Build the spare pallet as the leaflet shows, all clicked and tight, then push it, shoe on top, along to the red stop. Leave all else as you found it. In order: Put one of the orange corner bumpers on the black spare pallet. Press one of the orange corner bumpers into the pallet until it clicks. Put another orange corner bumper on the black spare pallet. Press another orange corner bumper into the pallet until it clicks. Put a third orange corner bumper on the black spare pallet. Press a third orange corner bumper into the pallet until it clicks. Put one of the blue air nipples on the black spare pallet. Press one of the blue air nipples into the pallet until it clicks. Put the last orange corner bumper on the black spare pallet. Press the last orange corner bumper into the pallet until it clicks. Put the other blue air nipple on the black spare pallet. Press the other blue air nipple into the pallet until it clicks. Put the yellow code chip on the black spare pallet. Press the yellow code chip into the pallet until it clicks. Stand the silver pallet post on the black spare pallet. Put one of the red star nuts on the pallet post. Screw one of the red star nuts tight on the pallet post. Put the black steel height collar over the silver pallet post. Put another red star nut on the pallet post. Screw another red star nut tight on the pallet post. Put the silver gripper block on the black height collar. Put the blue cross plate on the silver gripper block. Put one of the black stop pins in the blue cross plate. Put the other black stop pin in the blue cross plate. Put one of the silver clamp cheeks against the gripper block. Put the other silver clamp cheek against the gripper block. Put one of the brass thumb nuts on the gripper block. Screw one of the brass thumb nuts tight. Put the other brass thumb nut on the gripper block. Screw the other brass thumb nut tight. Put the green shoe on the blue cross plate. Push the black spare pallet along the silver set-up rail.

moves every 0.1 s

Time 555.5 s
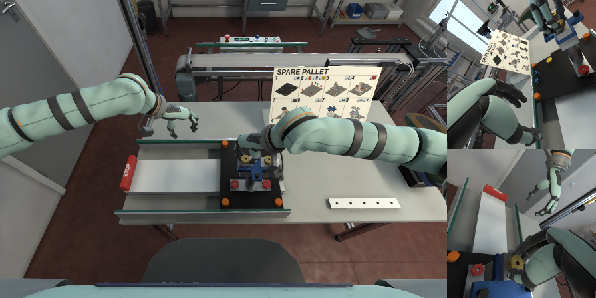C556 R513618325501600499428501570016t513524604i520554606m505554605e603574295 L467617349500600500413500451046t513490605i520432606m505431605e388567296 E500554

R500498499501555500500
R501498499501555500500
R500498499501551499500
R500498499501531499500
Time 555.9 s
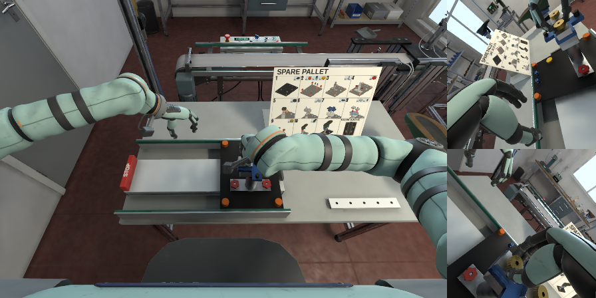C556 R513617325499600499502501600016t513524604i520554606m505553605e588583301 L468617349500600500413500451046t513490605i520432606m505431605e388567296 E500554

R500498499502510499500
hold
Rt501510498i499493498m501496499
hold
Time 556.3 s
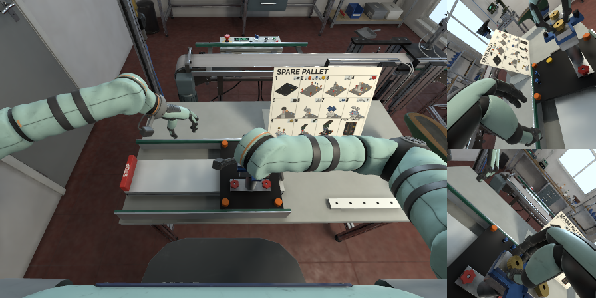C556 R513617325500600500511500599017t513524604i520553606m505553605e585583302 L467617349500600500413500451046t513490605i520432606m505431605e388567296 E500554

hold
R500498499500499500500t500505499i499496499m500498499
R501498499500495500500t500501500i499500500m499500500
R501499498499476500500t500499500i500501500m499501500
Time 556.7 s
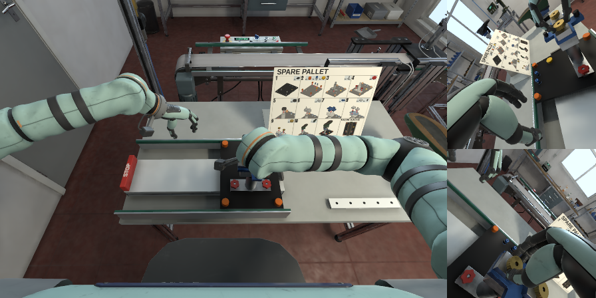C556 R513617325500600500502500600019t513522605i520554606m505554606e586583302 L467617349500600500413500451046t513490605i520432606m505431605e388567296 E500554

R501499498499456500500i500502500m500502500
R501498499501447500500t500498500i500502500m500502500
R501498499501445501500t500497500i500503500m500503500
R501498499500445501500t500494499i500507499m500506499
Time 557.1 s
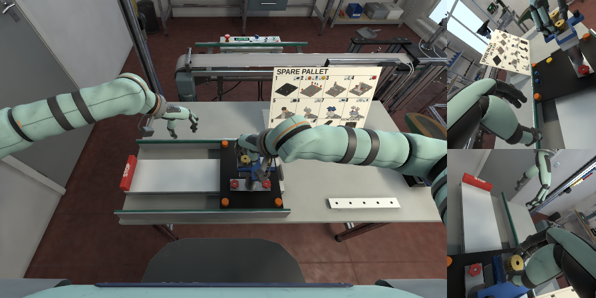C556 R513618325502600500430501571024t513520605i520558606m505557606e600577296 L467617349500600500413500451046t513490605i520432606m505431605e388567296 E500554

R500498499499446501500t500496499e514478499
R500498500499446501500t500498500i500504500
R500498501500446501500i500501500
R499497500500446501500i500499500
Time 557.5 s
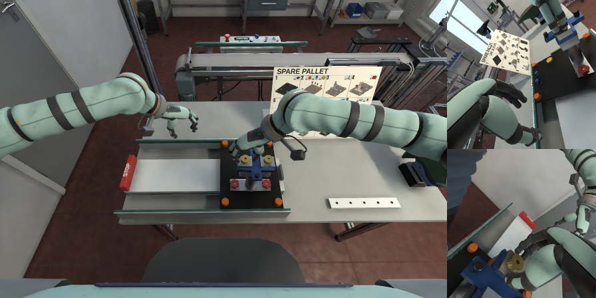C556 R513617325502600501400502496032t513517605i520563606m505561605e603568297 L467617349500600500413500451046t513490605i520432606m505431605e388566296 E500554

R499498499499446501500e474503518
R499498499499446500500
R499498498499446500500t500504500i500497500m500498501
R500498498499445500500t500506500i500495500m500496501
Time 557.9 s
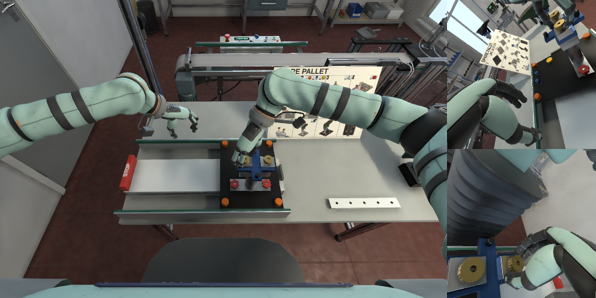C556 R513617325500600501435500424029t513519605i520560605m505561605e590568306 L467617349500600500413500451046t513490605i520432606m505431605e388566296 E500554

R500498499499449499500i500495500
R499498499500470499500t500505500i500495500m500495500
R499498498500495499500t500505500i500495500m500494500
R501498498500523499500i500499500m500494500
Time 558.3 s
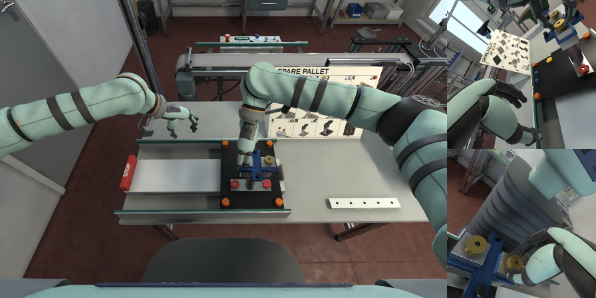C556 R513617325500600500465500406020t513523605i520556606m505556606e580566311 L468617349500600500413500451046t513490605i520432606m505431605e388566295 E500554

R502498498500544500500t500500499i500501500m500494500
R502499498500552501500t500504499i499497499m500498499
R502499499501554501500t502510498i499494499m500496498
R502499500501554500500t502516496i499492498m500494496
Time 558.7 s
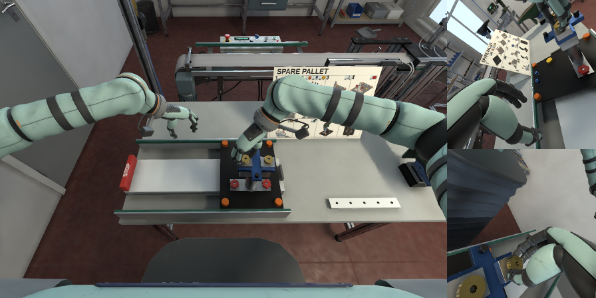C556 R513617325501600501407502465018t512524605i520555606m505554606e595568303 L467617349500600500413500451046t513490605i520432606m505431605e388566296 E500554

R501499499500554501500t503517495i499492498m500492496
R500499498500554501500t503515495m500491496e521499484
R501499498500553501500
R500499498500553501500
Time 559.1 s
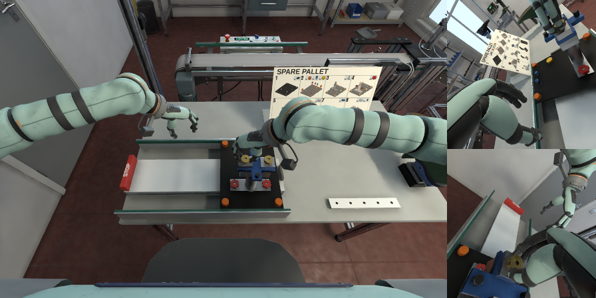C556 R513618325501600499410502544016t513525604i521555606m505554605e604568296 L467617349500600500413500451046t513490605i520432606m505431605e388567296 E500554

R500499498501554501500
R500498498501555501500
R499498499501555500500
R500499499501555499500
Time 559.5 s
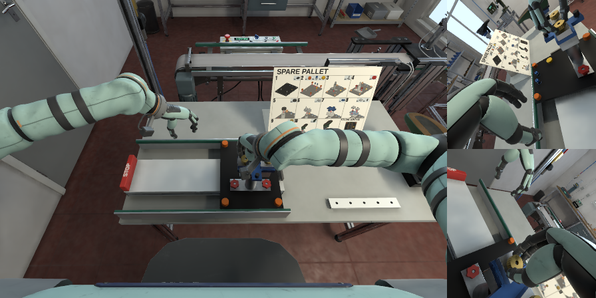C556 R513617325500600499473501596016t513525604i521555606m506554605e597577299 L467617349500600500413500451046t513490605i520432606m505431605e388567296 E500554

R500498499501551499500
R499498500502531499500
hold
R501498499
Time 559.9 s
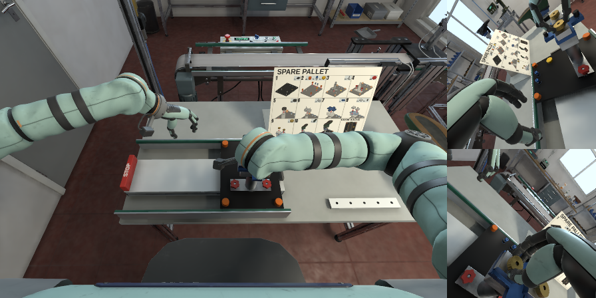C556 R513617325500600500510500599017t511524604i521554605m506554605e586580303 L468617349500600500413500451046t513490605i520432606m505431605e388566296 E500554

hold
Rt504512497i499494498m499494498
R500498499500500500500t501504499i500498499m500498499
R501498499500496500500t500499500i500501500m500501500
R501499499500476500500t500499500i500502500m500501500
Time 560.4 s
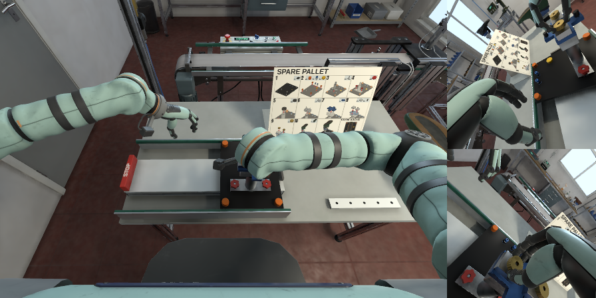C556 R513617325500600500507500600019t511523604i521554605m505555605e586580303 L467617349500600500413500451046t513490605i520432606m505431605e388567296 E500554

R501499499499456500500t500499500i500502500m500502500
R501498498500447500500t500498500i500503500m500503500
R501498498500445501500t500495500i500506500m500506500
R501499499500445501500t501495500i499505500
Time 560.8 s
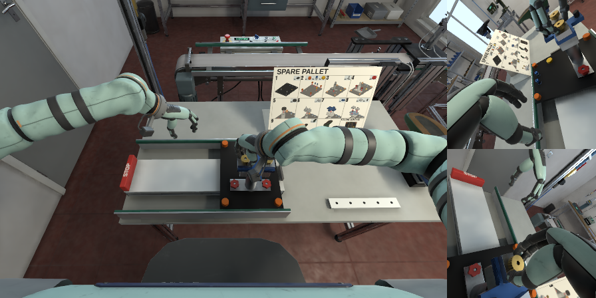C556 R513618325502600499438502578025t511521605i521558605m505558606e600574297 L467617349500600500413500451046t513490605i520432606m505431605e388567296 E500554

R500499500500445501500
R500498500499446501500
R500497500499447501500e494489509
R500497500499446501500
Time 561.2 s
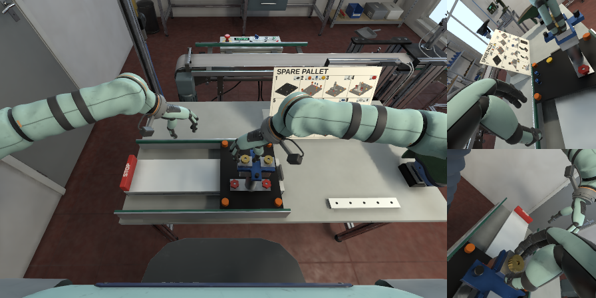C556 R513618325502600501400502507032t512517605i520561605m505562606e603566298 L467617349500600500413500451046t513490605i520432606m505431605e388567296 E500554

R499498499499446501500
R499498499499446501500
R500498499499445500500t500504500i500497500m500496500
R499498498499445500500t500506500i500495500m500494500
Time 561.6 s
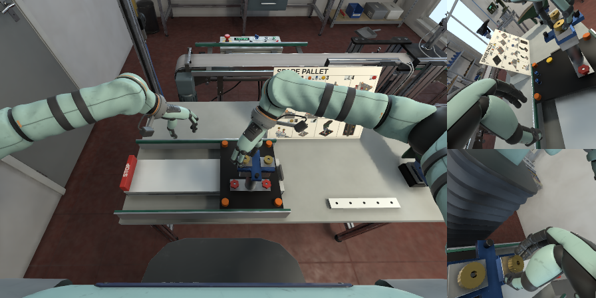C556 R513617325500600501428501431031t512517605i520561605m505561606e590566307 L467617349500600500413500451046t513490605i520432606m505431605e388567296 E500554

R499498498500450499500t500506500i500495500
R500499498500470499500t500505500i500495500m500494500
R500499498500495499500t500504500i500495500m500494500
R501499498500522500500t500499500i500495500m500499500
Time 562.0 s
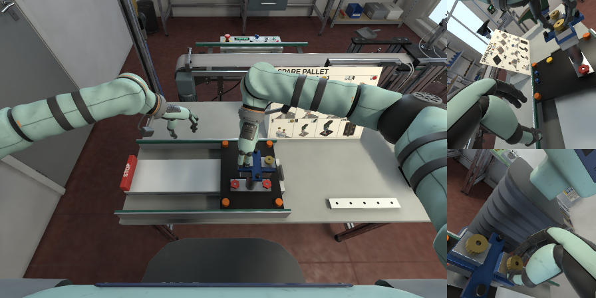C556 R513617325500600500465501406019t513523605i520555605m505554606e581565311 L468617349500600500413500451046t513490605i520432606m505431605e388567295 E500554

R502499498500544500500t500503499i500499500m500498499
R502499499500552500500t501509498i499498499m500497498
R501499499500554501500t502515496i499496498m500493497
R501498500500554501500t503515496i499494498m500492497
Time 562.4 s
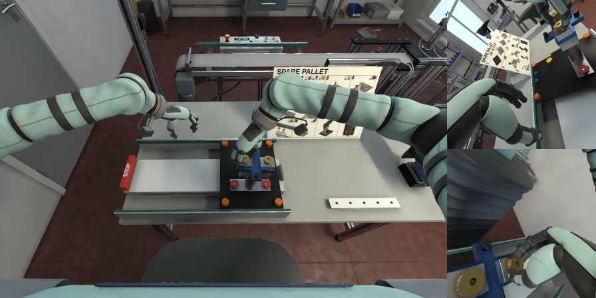C556 R513618325501600500411501455018t511524604i520554605m505555606e595567303 L467617349500600500413500451046t513490605i520432606m505431605e388567296 E500554

R501498499500554501500t504515496i499493498m499491497
R500499499501554501500t505513496m499490496
R500499499501554500500
R500498499500554501500e502515494
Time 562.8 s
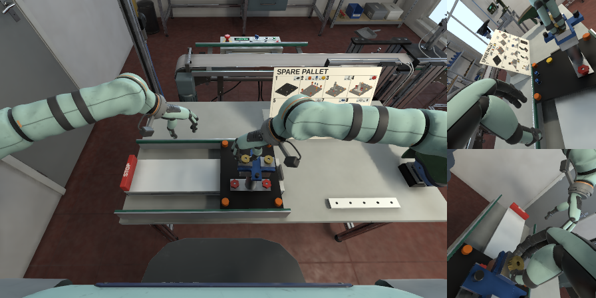C556 R513618325502600500406502535016t509525604i521553605m505555606e604565298 L467617349500600500413500451046t513490605i520432606m505431605e388567296 E500554

R501498499500554501500t508514496
R500498499501555501500
R501498499502555500500
R500498498501555500500t510514496i498493498m500493497
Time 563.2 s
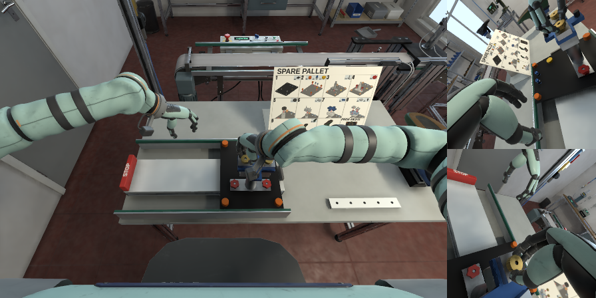C556 R513617325500600499463501593015t508526604i521554605m505553605e597574299 L467617349500600500413500451046t513490605i520432606m505431605e388566296 E500554

R499498498501551499500
R497498498501531499500i498491497m500497499
R496498498501510499500
Rt512512496i498490497m500499500
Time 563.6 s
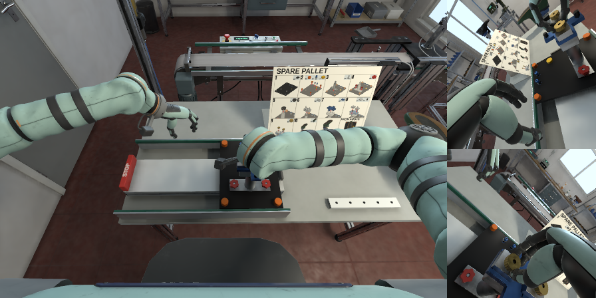C556 R513617325499600500510500599011t508527603i520554605m505549603e585577304 L467617349500600500413500451046t513490605i520432606m505431605e387566296 E500554

R497498499
Rt509509498i499493498m500499500
Rt503503500i500497500
Rt500499500i500501500m500501500
Rt500499500i500501500
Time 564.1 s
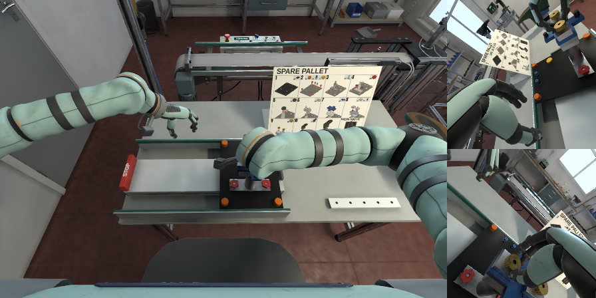C556 R513617325499600500511500599013t507526604i521555606m505549604e585577305 L467617349500600500413500451046t513490605i520432606m505431605e387566296 E500554

Rt501498500i500502500m500502500
Rt501498500i500503500m500503500
Rt502494500i500506500m500508500
Rt505490501i500506500m501513501
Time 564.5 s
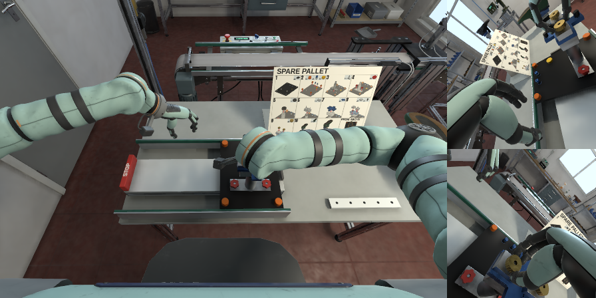C556 R513617325500600500511500599020t507523604i520559606m505554604e585577305 L467617349500600500413500451046t513490605i520432606m505431605e388566296 E500554

Rt506490501m501513501
Rt504495501m501507501
Rt502499500m500501500
hold
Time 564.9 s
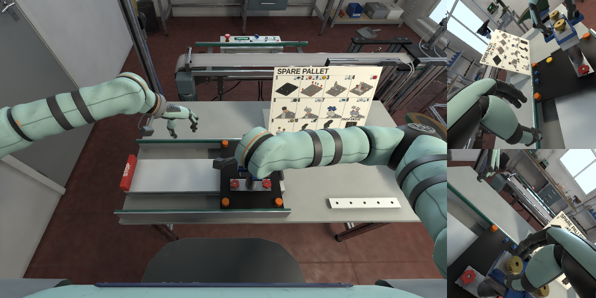C556 R513617325500600500511500599037t512514605i521563606m506565605e585577305 L468617349500600500413500451046t513490605i520432606m505431605e388566296 E500554

hold
hold
R500485499 L494484499
R501471499500498500500 L486469498
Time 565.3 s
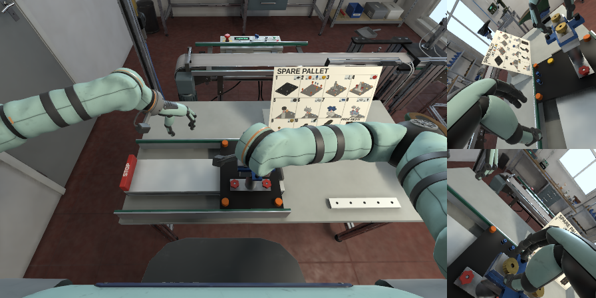C556 R513613325500600500510500599035t512515604i521563606m505563605e585575306 L465612349500600500413500450046t513490605i520432606m505431605e387565295 E500554

R504459499500494500500 L473462498
R507449498500490500500 L460461497
R515444498500487500500e522469497 L451464497
R524445499500485500500e531476487 L448471497
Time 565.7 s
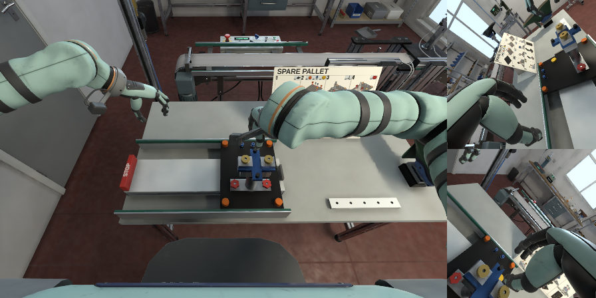C556 R518591325500600500493500600035t512515604i521563606m505563605e592562307 L447597348500600500413501450046t513490605i520432606m505431605e377553287 E500554

R535452499500483500500e542486476 L456483497
R546461499500481500500e549498463 L469493498
R555475500500479500500e551512450 L484497499
R561488500500479499500e546521441
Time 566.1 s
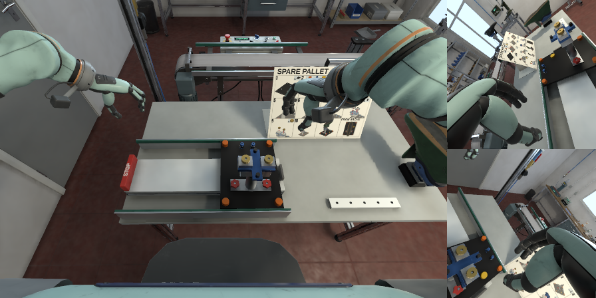C556 R539577325499600500464500593035t512515604i520563606m505563605e612560291 L435594348500600500413500451046t513490605i520432606m505431605e372549279 E500554

R562500500500479499500e537528438
R561509500500478500500e525532440
R559517500500479499500e514535447
R557523499500480499500e504533457
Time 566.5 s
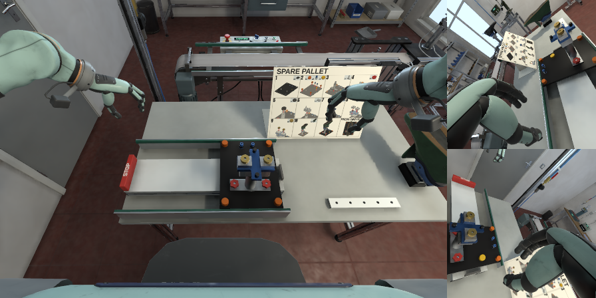C556 R565582325499600500435499576035t512515604i520563606m505563605e623574266 L435594348500600500413500451046t513490605i520432606m505431605e371549279 E500554

R554529499500481499500e498531465
R551534500500483498500e494527474
R547539500500485498500e492524481
R540542499499487499500e490522486
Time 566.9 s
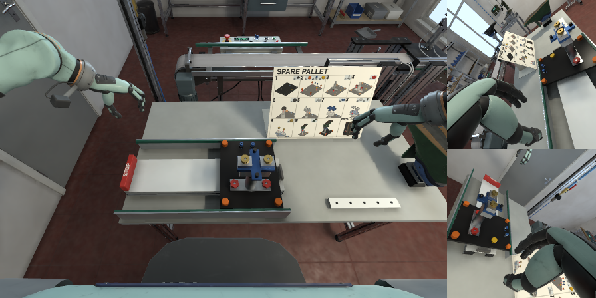C556 R586597325499600500418499557035t512515604i520563606m505563605e621587253 L435594348500600500413500451046t513490605i520432606m505431605e372549279 E500554

R527539498499490499500e489520491 L500499499
R514531498500494498500
R505518499500497499500
R501505499
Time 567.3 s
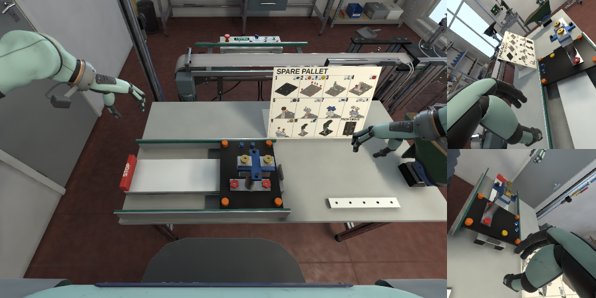C556 R592609325499600500413499550035t512515604i520563606m505563605e617594250 L435594348500600500413500451046t513490605i520432606m505431605e372549279 E500554

R500500498
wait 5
L500499499
hold
hold
hold
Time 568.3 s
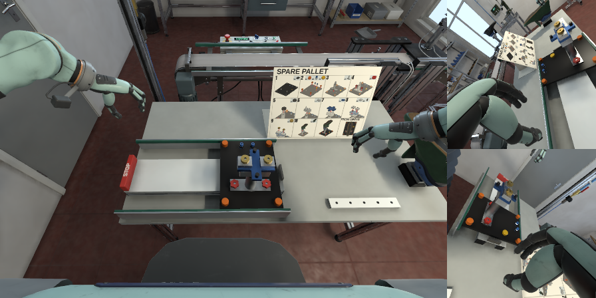C556 R592609325499600500414499550035t512515604i520563606m505563605e617594250 L435595348500600500413500451046t513490605i520432606m505431605e372549279 E500554

B502494500
B505483500
R503500500500500500500 B509471500
B513460500
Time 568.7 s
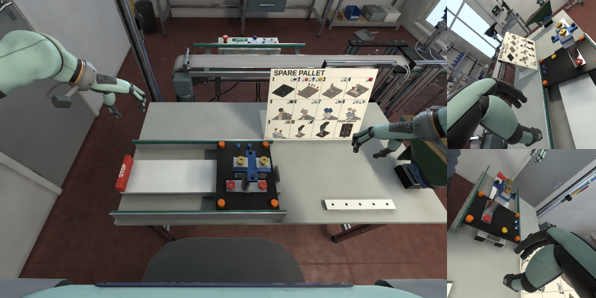C556 R593608325500600500414500550035t512515604i520563606m505563605e621594251 L436595349501600500413501451046t513490605i520432606m505431605e375549281 E500554

B515451500
B517446500
B518442501
B518441501
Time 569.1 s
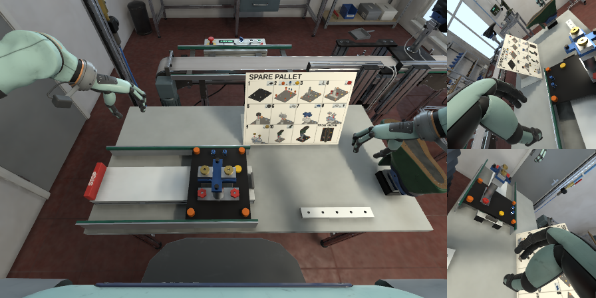C556 R592609325499600500414500550035t512515604i520563606m505563605e617594250 L435594348500600500413500451046t513490605i520432606m505431605e371549279 E500554

B518443500
B516448500
R498498499 B514454500
B512463500
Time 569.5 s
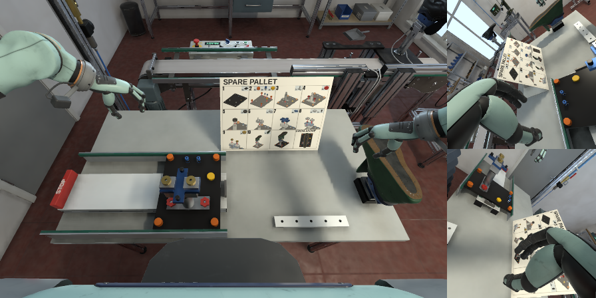C556 R591609325499600500414499550035t512515604i520563606m505563605e616594249 L435594348500600500413500451046t513490605i520432606m505431605e370549279 E500554

B508474500
B504487500
hold
hold
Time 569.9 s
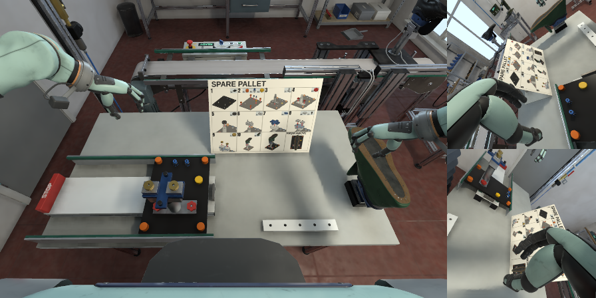C556 R590609325499600500414499550035t512515604i520563606m505563605e615594249 L434594348500600500413500451046t513490605i520432606m505431605e369549278 E500554

hold
hold
hold
hold
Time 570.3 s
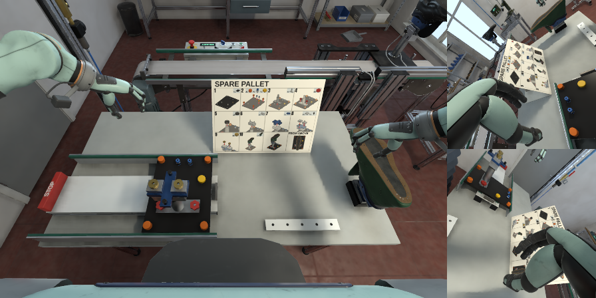C556 R592609325500600500414500550035t512515604i520563606m505563605e618594250 L435595348500600500413500451046t513490605i520432606m505431605e372549280 E500554

hold
hold
hold
hold
